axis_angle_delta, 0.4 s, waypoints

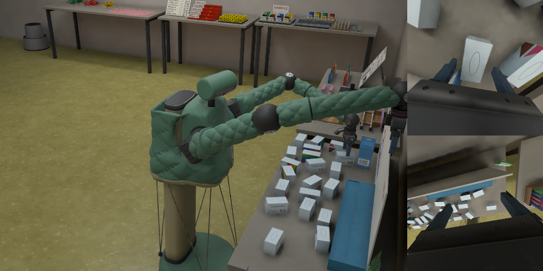R 941 -306 581, 0 0 -100, 0 -100 0, 110. L 756 521 86, 0 0 -100, -32 95 -1, 80. Base. Camera 826 -1901 1334, -35 82 -46, 92 39 1

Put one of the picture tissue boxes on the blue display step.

right position: 0.0 0.0 0.0
left position: 0.0 -0.1 -5.1; rotation: 0.47 -0.88 0.02 0.1
base: 0.0 0.0 0.0
